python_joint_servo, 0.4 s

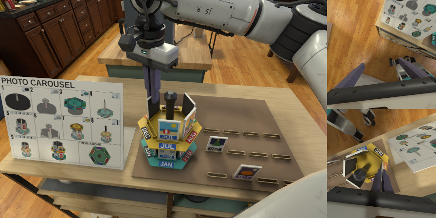R joints 98 36 -85 90 -83 99 117, 496 -173 1036, 0 1 -100, 88 48 1, 5. L joints -15 132 29 96 131 -93 23, 403 362 1175, 0 0 -100, 0 -100 0, 128. Torso joints 377. Base. Head -26 44. Camera 144 -36 1350, 65 -32 -69, -44 -90 0
right.servo_j([1.715, 0.624, -1.485, 1.572, -1.452, 1.732, 2.035])
right.gripper.move(0.005)
left.servo_j([-0.263, 2.297, 0.507, 1.669, 2.281, -1.631, 0.406])
left.gripper.move(0.128)
torso.move(0.377)
base.move(0.000, 0.000, 0.000)
head.move(-0.454, 0.767)

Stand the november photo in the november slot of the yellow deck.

right.servo_j([1.712, 0.625, -1.486, 1.574, -1.455, 1.729, 2.036])
right.gripper.move(0.018)
